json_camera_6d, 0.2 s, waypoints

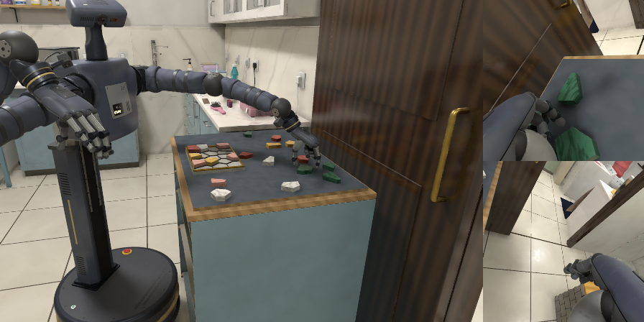R -334 -28 718, -1 93 36, 96 11 -25, 96, tips 15 -12 123, 21 106 124, 4 106 125, -13 107 122, -28 104 102. L 235 11 1231, 1 93 36, -93 -12 34, 39, tips 15 -9 125, 15 -83 126, 6 -44 74, -10 -40 66, -21 -39 60. Base. Camera 1334, 1 -93 -36
{"right": {"position": [-0.334, -0.028, 0.718], "rotation": [0.268, -0.345, 0.899, 0.963, 0.106, -0.247], "gripper": 0.096, "thumb": [0.015, -0.012, 0.123], "index": [0.021, 0.106, 0.124], "middle": [0.004, 0.106, 0.125], "ring": [-0.013, 0.107, 0.122], "little": [-0.028, 0.104, 0.102]}, "left": {"position": [0.235, 0.011, 1.231], "rotation": [-0.358, 0.337, -0.871, -0.934, -0.120, 0.338], "gripper": 0.039, "thumb": [0.015, -0.009, 0.125], "index": [0.015, -0.083, 0.126], "middle": [0.006, -0.044, 0.074], "ring": [-0.010, -0.040, 0.066], "little": [-0.021, -0.039, 0.060]}, "base": [0.000, 0.000, 0.000]}

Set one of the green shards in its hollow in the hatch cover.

{"right": {"position": [-0.334, -0.028, 0.719], "rotation": [0.268, -0.345, 0.900, 0.963, 0.106, -0.246], "gripper": 0.096, "thumb": [0.015, -0.012, 0.123], "index": [0.021, 0.106, 0.124], "middle": [0.004, 0.106, 0.125], "ring": [-0.013, 0.107, 0.122], "little": [-0.028, 0.104, 0.102]}, "left": {"position": [0.235, 0.023, 1.235], "rotation": [-0.363, 0.335, -0.870, -0.932, -0.120, 0.343], "gripper": 0.029, "thumb": [0.015, -0.015, 0.125], "index": [0.015, -0.074, 0.126], "middle": [0.006, -0.044, 0.073], "ring": [-0.010, -0.040, 0.066], "little": [-0.021, -0.039, 0.060]}, "base": [0.000, 0.000, 0.000]}
